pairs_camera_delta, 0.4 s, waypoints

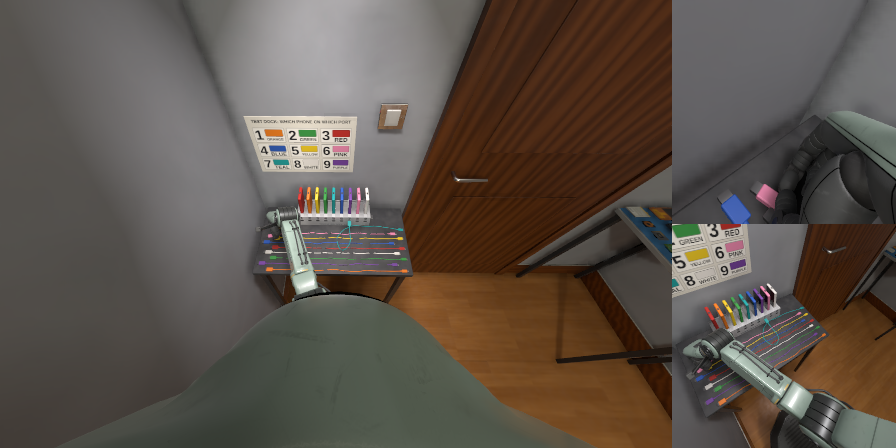R -283 46 1020, -20 68 70, -37 -72 59, 0, tips 22 48 127, 25 65 130, 8 53 85, -13 48 75. Base. Camera 1644, 0 -58 -82

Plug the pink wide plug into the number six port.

position x=+0 y=-11 z=-16 thumb thumb_x=+0 thumb_y=+2 thumb_z=+0 index index_x=+0 index_y=-2 index_z=-1 middle middle_x=+0 middle_y=+1 middle_z=-6 ring ring_x=+0 ring_y=+1 ring_z=-5
